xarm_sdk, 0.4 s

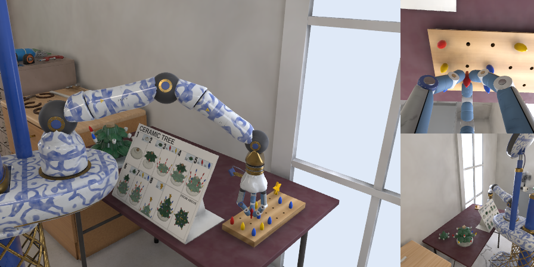R 613 -247 812, 0 0 -100, 100 -9 0, 9, tips 0 -13 146, 10 6 147, -11 6 146. Base. Camera 25 -1152 1514, 37 85 -37, 92 -40 1
arm.set_servo_cartesian([613.3, -246.6, 812.2, -180.0, 0.1, 84.8])
arm.set_gripper_position(54)
arm.move_thumb(0.0, -12.9, 146.4)
arm.move_index(10.2, 6.0, 146.6)
arm.move_middle(-11.2, 6.2, 146.3)
base.move(0.0, 0.0, 0.0)

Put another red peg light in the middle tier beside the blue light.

arm.set_servo_cartesian([628.7, -225.4, 840.8, -179.9, -0.1, 84.7])
arm.set_gripper_position(0)
arm.move_thumb(0.0, -6.9, 143.5)
arm.move_index(1.9, 1.4, 141.6)
arm.move_middle(-4.0, 2.6, 142.4)
base.move(0.0, 0.2, 0.0)
